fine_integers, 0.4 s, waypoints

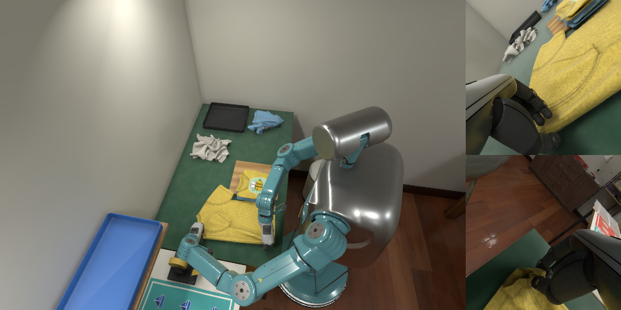R 250 184 25, 0 0 -100, -38 92 0, 0, tips 16 44 121, 22 56 125, 4 53 124. L 549 277 17, 4 -9 -100, -42 90 -10, 23, tips 15 -28 124, 21 -66 125, 4 -66 125. Base. Camera 164 594 1195, 30 -54 -78, -90 -43 -5
24982,18370,2488,6109,-30804,-68,0,1636,4449,12126,2229,5589,12479,362,5300,12359,54888,27668,1668,-6724,30450,-1476,2260,1507,-2812,12425,2129,-6594,12500,420,-6550,12512,0,0,0

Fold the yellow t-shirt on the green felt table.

25000,18374,2471,6108,-30800,-67,0,1976,7031,10716,1923,3393,11373,448,4503,11949,54869,27578,1362,-6717,30462,-1460,2023,1508,-2973,12427,2132,-6387,12588,421,-6341,12509,0,2,0
